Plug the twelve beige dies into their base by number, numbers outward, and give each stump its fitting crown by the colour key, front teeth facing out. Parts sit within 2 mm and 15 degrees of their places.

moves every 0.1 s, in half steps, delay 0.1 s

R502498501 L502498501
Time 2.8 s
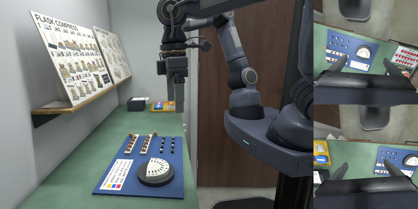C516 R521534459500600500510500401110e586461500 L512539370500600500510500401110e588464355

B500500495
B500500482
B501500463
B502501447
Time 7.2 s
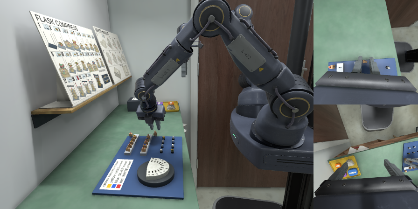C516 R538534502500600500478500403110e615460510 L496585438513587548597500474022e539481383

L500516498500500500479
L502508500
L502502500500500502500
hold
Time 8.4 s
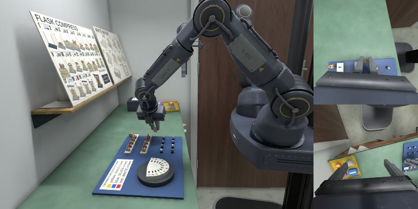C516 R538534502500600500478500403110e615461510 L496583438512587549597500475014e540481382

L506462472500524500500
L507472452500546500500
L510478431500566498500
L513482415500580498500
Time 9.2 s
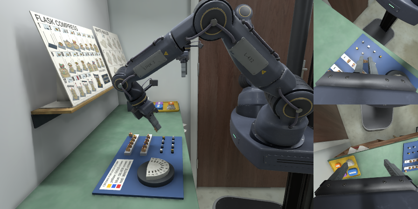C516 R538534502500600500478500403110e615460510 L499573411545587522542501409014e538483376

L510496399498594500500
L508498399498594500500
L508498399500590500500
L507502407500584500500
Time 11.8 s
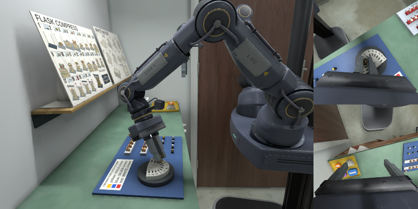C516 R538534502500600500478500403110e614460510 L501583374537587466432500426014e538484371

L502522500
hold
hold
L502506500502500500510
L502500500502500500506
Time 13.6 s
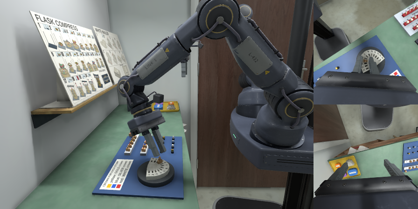C516 R538534502500600500478500403110e614460510 L500578374536587465430501429020e539483371

L433490558500558500500
L418498573500572502500
L410504579500578502500
L414512575500574502500e471538548
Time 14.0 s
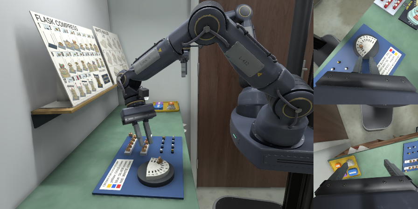C516 R538534502500600500478500403110e614461510 L487575386520587455408501460020e535486380

L426520564498566500500e474538538
L447526547500548502500
L468528530500530502500
L485526513500514502500
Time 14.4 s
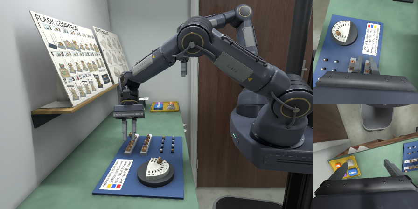C516 R538534502500600500478500403110e615460510 L471579399498587450400501506020e530493388

L496522502
hold
hold
hold
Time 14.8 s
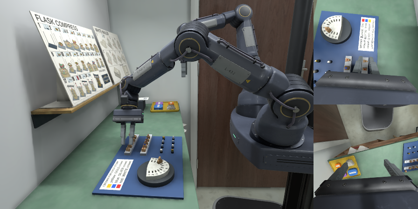C516 R538534502500600500478500403110e615460510 L469584401494586450401500512020e529496390

L502500500
L502502500
L502510498
L502520498
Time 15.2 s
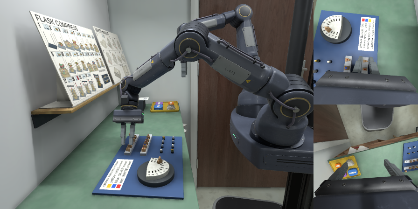C516 R538534502500600500478500403110e615460510 L469584401494587450401500512020e528496390

L502522498
L502516498502500500480
L502508498
L502502500500500500500
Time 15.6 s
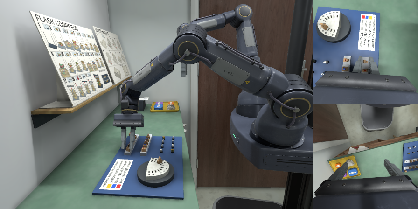C516 R538534502500600500478500403110e615460510 L469588401494587451401500512020e527498390

hold
hold
hold
L500496500
L500486500
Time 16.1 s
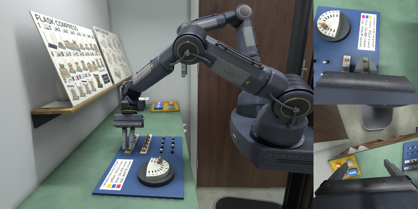C516 R538534502500600500478500403110e615460510 L469589401494587450401500512014e527498390

L502474500
L502460500
L504452496500498500500
L513452487500492500500
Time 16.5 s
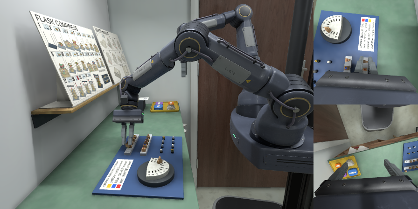C516 R538534502500600500478500403110e615460510 L469583401494587451401500512014e529496390

L529458474500484500500
L553464453500472500500
L574470434500460498500
L592478419500450498500
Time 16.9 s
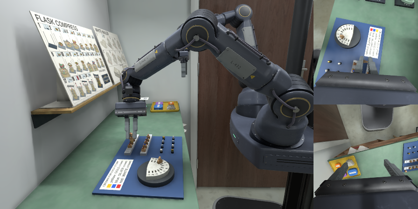C516 R538534502500600500478500403110e615460510 L477574394501587450400500496014e533489385

L597488412500444500500
L593496417500446500500
L580504429500454498500
L557512451500468498500
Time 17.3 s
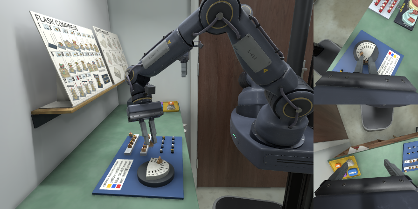C516 R538534502500600500478500403110e614460510 L496572377520587455408500460014e542479374

L536520468500480500500
L517528487
L506532496
L502528500
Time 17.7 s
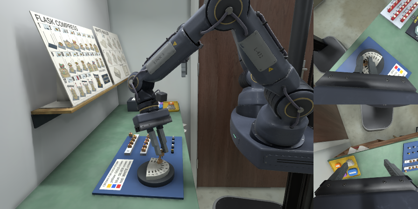C516 R538534502500600500478500403110e614460510 L502577371526587458414500449014e544478370

L502522500500500500500
L502512500
hold
hold
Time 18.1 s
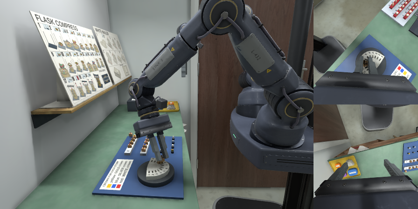C516 R538534502500600500478500403110e614460510 L502582371526587457414500449014e542480370

hold
L500500502
hold
L500502502
L502504502
L500506500
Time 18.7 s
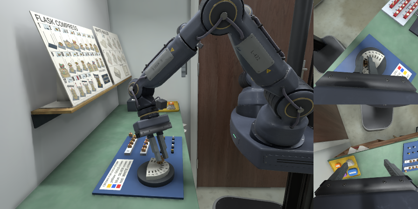C516 R538534502500600500478500403110e614460510 L502582371526587458414500449014e541481370

L500504500
L502502498
L504504498
L504506498
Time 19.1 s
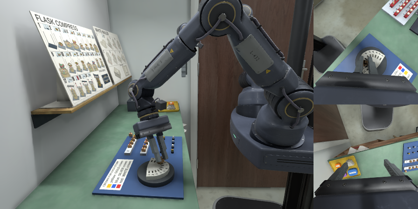C516 R538534502500600500478500403110e614460510 L502583372526587457414500449014e541481371

L502508500
L502514500
L502520500e488514497
L502518498500500500500
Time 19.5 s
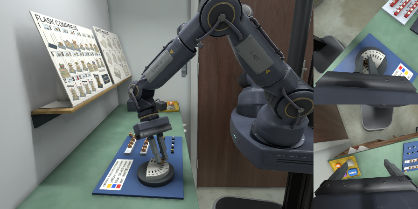C516 R538534502500600500478500403110e614460510 L502584372526587457414500449014e540482371

hold
hold
L502506500502500500510
L502500500502500500506
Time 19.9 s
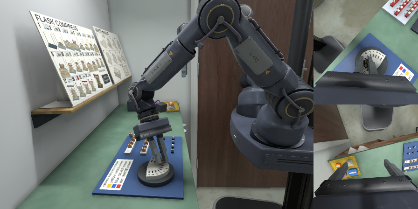C516 R538534502500600500478500403110e614460511 L502584371526586457414500449014e540482370

L502498500
hold
hold
hold
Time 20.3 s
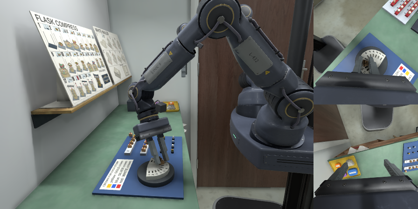C516 R538534502500600500478500403110e614461510 L502584372526587457414501449020e540482370

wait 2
L502492500
L502482500
L502472500
L500468502
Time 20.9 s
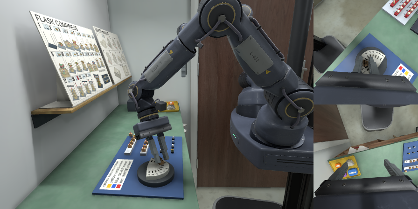C516 R538534502500600500478500403110e614460510 L502583371526587457414501449020e541481370

L495470514500506500500
L488474533500514500500
L477480561500524500500
L467490588500534500500
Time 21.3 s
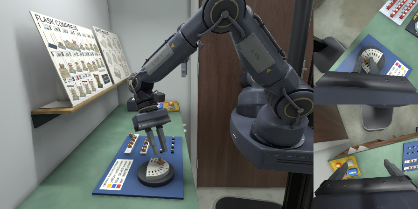C516 R538534502500600500478500403110e614460510 L500577375524587456412501453020e543479371

L458500609500542500500
L456506615498544502500
L460516610500542502500
L464524600500540500500
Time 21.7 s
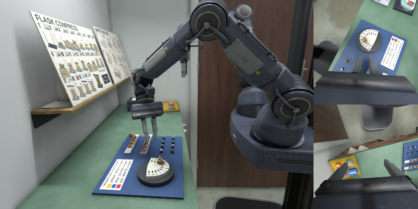C516 R538534502500600500478500403110e614460510 L492576396511587451402500479020e538483383

L474530568500528500500
L484530541500516502500
L493528518502508502500
L500522504
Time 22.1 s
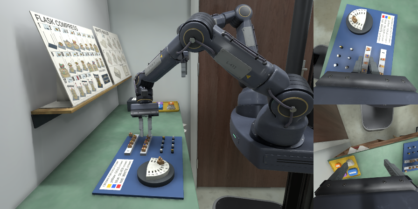C516 R538534502500600500478500403110e615460510 L486582412500586450400500500020e533490394

L502512498
hold
hold
hold
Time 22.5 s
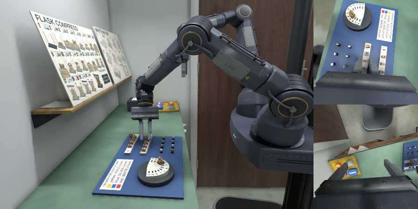C516 R538534502500600500478500403110e615460510 L486585412499587450400500501020e532491395

L502508498
L502516498
L502516498
L502510498500500500480
L502506498
